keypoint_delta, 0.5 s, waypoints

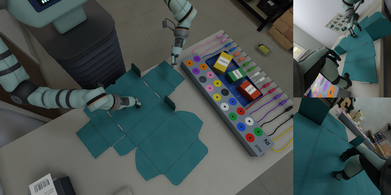R -76 683 208, 1 100 -1, 98 -1 18, 45, tips 13 11 104, 18 69 105, 3 69 105. L 116 632 401, -5 97 -25, 16 26 95, 29, tips 13 -11 91, 13 -68 92, 5 -36 62. Base. Camera 697, 0 94 34, 100 0 0

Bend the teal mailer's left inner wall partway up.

R499514500517498504477500496t501509500i500496500m500498501 L502563485506501527506512525t500500500i500500500m500501500 B500500500
